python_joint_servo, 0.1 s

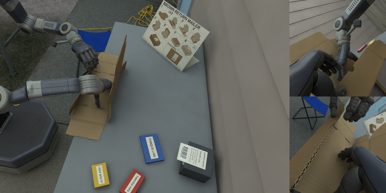R joints 15 68 -68 42 93 -65 -75, 633 -44 835, 16 1 -99, 4 100 2, 96, tips 16 -12 122, 22 105 124, 5 106 125, -12 107 122, -28 104 103. L joints 58 24 -72 97 79 -35 -58, 544 50 906, 53 -49 -69, -43 55 -72, 42, tips 12 -15 123, 21 -72 125, 4 -72 126, -12 -72 122, -28 -75 109. Torso joints 538. Base. Camera 793 -675 1663, 4 63 -77, 98 12 15
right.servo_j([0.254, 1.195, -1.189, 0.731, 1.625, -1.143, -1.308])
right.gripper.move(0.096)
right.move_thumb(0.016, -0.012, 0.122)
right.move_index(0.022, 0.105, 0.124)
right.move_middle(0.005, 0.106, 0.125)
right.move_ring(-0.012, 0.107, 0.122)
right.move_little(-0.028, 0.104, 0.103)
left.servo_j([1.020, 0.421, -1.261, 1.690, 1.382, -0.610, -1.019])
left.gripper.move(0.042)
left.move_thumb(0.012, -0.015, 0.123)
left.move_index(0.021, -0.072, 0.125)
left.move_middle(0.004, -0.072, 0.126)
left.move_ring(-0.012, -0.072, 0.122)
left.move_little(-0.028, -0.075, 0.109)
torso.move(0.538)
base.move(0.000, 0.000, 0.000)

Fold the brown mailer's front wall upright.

right.servo_j([0.237, 1.185, -1.196, 0.702, 1.622, -1.142, -1.319])
right.gripper.move(0.088)
right.move_thumb(0.019, -0.007, 0.123)
right.move_middle(0.005, 0.102, 0.127)
right.move_little(-0.028, 0.104, 0.102)
left.servo_j([1.101, 0.387, -1.310, 1.722, 1.415, -0.653, -1.068])
left.gripper.move(0.033)
left.move_thumb(0.014, -0.025, 0.123)
left.move_index(0.021, -0.071, 0.126)
left.move_middle(0.004, -0.071, 0.126)
left.move_ring(-0.012, -0.073, 0.122)
left.move_little(-0.028, -0.074, 0.109)
